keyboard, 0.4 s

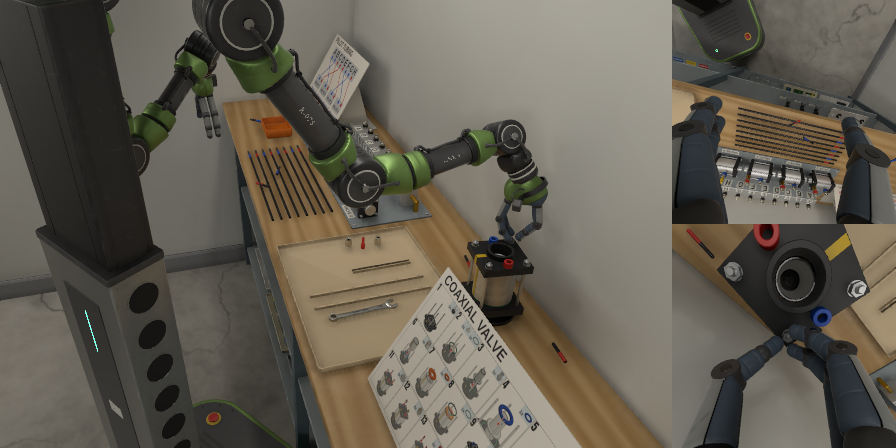R 416 731 1073, -2 100 0, -91 -2 41, 4, tips 0 -9 145, 12 14 149, -12 10 147. L -361 644 1492, 0 100 0, -44 0 90, 126, tips 0 75 145, 12 -74 147, -12 -74 147. Base. Camera 1780, 0 55 83, 100 -1 0

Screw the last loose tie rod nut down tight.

R> a1 f2 s5 e45 x4 index 0 -5 -3 middle 0 -1 0
